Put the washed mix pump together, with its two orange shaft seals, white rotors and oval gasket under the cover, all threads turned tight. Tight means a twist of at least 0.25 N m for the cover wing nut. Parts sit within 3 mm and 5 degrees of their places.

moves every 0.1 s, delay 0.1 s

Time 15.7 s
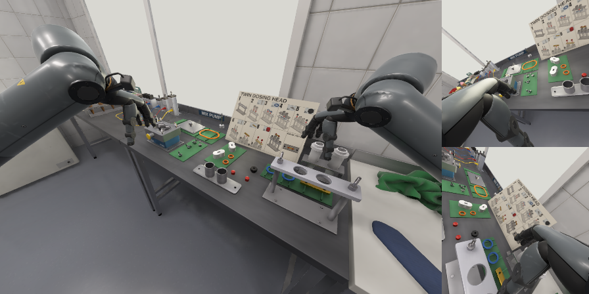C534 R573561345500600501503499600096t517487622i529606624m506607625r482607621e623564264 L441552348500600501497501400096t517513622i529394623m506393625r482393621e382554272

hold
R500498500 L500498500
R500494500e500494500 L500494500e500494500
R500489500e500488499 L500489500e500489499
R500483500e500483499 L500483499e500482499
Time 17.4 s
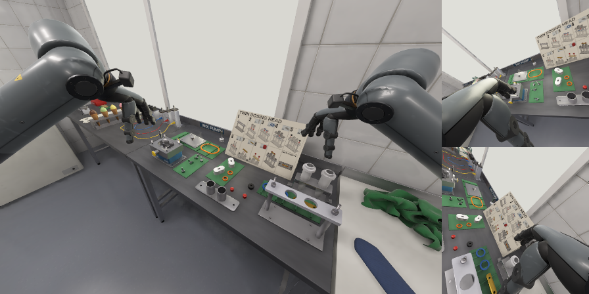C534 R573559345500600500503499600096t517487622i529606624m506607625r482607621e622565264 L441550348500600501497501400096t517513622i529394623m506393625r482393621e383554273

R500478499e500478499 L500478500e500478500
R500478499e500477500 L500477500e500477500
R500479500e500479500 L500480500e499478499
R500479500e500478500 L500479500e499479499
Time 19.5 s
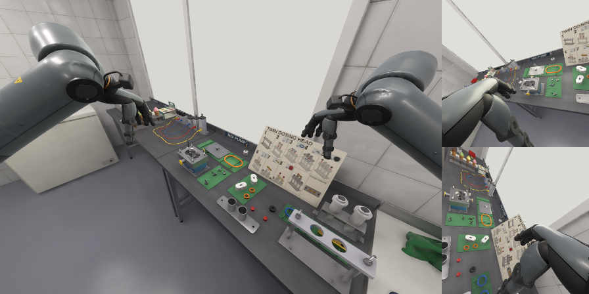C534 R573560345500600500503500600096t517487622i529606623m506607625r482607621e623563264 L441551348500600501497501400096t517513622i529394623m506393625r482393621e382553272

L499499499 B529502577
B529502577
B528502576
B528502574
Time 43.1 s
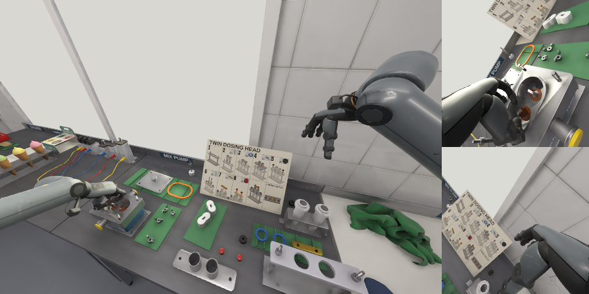C534 R573560345500600501503499600096t517487622i529606623m506607625r482607621e623563264 L382640351482598510439498421017t517478609i526434609m506456565r487458558e374557247

Li500495500
hold
L500500500i500495501
L500493500
L501485500
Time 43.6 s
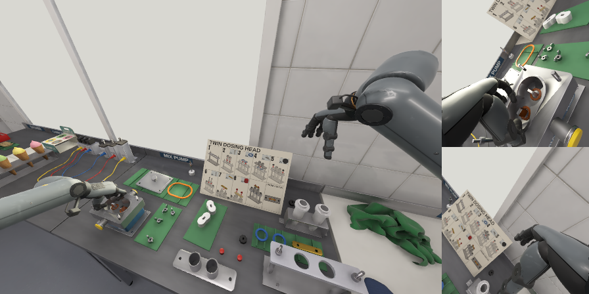C534 R573560345500600501503499600096t517487622i529606623m506607625r482607621e623563264 L382640351483598510439497421021t517479609i526429609m506456565r487458558e374556247

L501477500i500499500m500500503r500501503
L500473500t500499499i500502499m500500506r500501505
L500477500m500500507r500501506
L500485500m500500505r500501505
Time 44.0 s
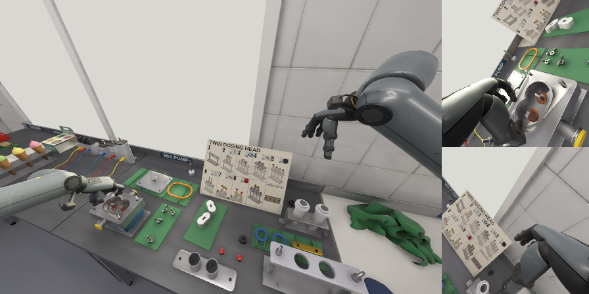C534 R573560345500600500503500600096t517487622i529606623m506607625r482607621e623563264 L382632351482598510439497421021t517479608i526427609m506456568r487459561e374550246

L500492500i500501500m500500503
Lm500500502r500500502
hold
Lm500500501r500500501
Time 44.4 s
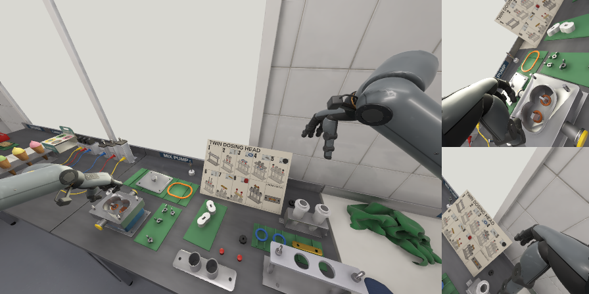C534 R573560345500600500503499600096t517487622i529606623m506607625r482607621e623563264 L382627351482598510439497421019t517478608i526429609m506456575r487460566e375547245

L500500500
Lt500502504i500496506
Lt500511512i501486514
Lt500524515i502474515
Lt500529510i502472507
L500500500t500523502
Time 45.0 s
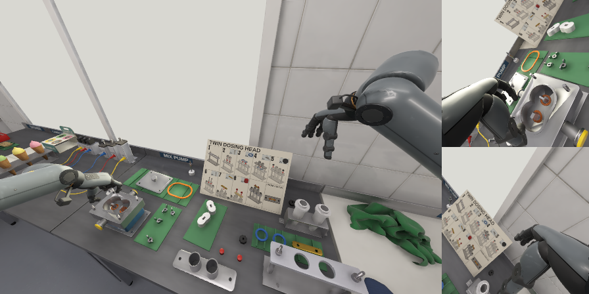C534 R573560345500600500503500600096t517487622i529606623m506607625r482607621e623563264 L382627351482598510439497421039t517490620i527413624m506456575r487460566e375548245

hold
hold
Li500499500
hold
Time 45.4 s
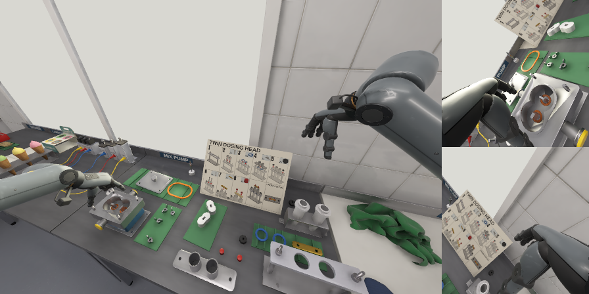C534 R573560345500600500503500600096t517487622i529606623m506607625r482607621e623563264 L382627351482598510439497421071t517513622i529395624m506456575r487460566e375548245

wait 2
L510496502500502500500t500489502i499505502
L522493503500505500500t500483501i499510501
L533492503499511499500t500484501i499511501
L541493502498517498500t500489500i499511500
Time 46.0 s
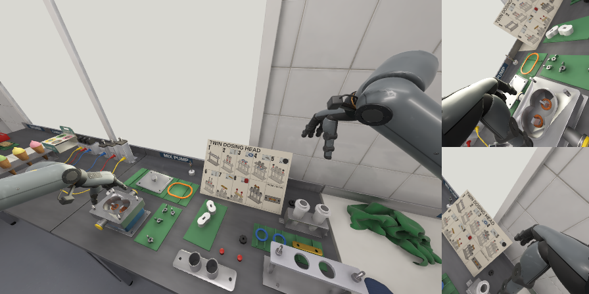C534 R573560345501600500503500600096t517487622i529606623m506607625r482607621e623563264 L386626352483598511437497423058t517503624i528401625m506456575r487460566e375548246

L547496501498523497500t500488500i499511500e500518513
L549499500497526497500t500494500i499511500
L551502499497526497500t500495500i499510500
L552504498496526497500t500497500i500504500
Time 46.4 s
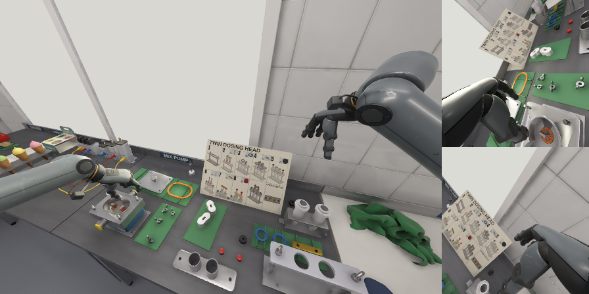C534 R573560345500600501503499600096t517487622i529606623m506607625r482607621e623563264 L406624352489599512416497446036t517488624i527415625m506456575r487460566e375556251

L551505497496525498500t500498500i500504500
L551507497497524498500t500498500i500503500
L551509496497524498500t500501500
L551510496496523499500t500496500i499506499m500500498r500500499e518522532
